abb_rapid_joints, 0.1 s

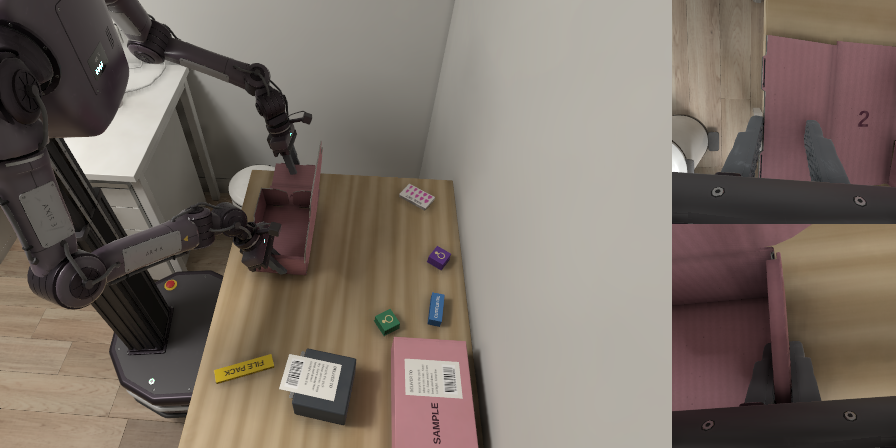R joints 1 26 -58 87 23 -52 51, 403 -113 27, 50 -7 -86, -15 -99 0, 9. L joints -1 30 -16 81 -45 -40 53, 434 241 36, 24 -20 -95, -18 -97 16, 35. Torso joints 919. Base. Camera 505 -767 1014, 3 62 -78, 100 -5 0
T_ROB_R: MoveAbsJ [1.4,25.7,-58.4,86.5,22.6,-51.9,51.1], vmax, fine, tool0;
T_ROB_R: g_MoveTo 9.0;
T_ROB_L: MoveAbsJ [-0.9,29.7,-16.4,80.6,-45.0,-40.0,53.3], vmax, fine, tool0;
T_ROB_L: g_MoveTo 35.0;
Set_torso [919.1];
Set_base [0.0,0.0,0.0];

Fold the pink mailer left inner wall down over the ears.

T_ROB_R: MoveAbsJ [1.5,25.0,-58.2,84.0,21.7,-50.3,51.7], vmax, fine, tool0;
T_ROB_R: g_MoveTo 5.2;
T_ROB_L: MoveAbsJ [-2.1,27.8,-12.2,81.5,-49.2,-37.9,59.1], vmax, fine, tool0;
T_ROB_L: g_MoveTo 33.5;
Set_torso [917.9];
Set_base [-0.1,-0.1,0.0];
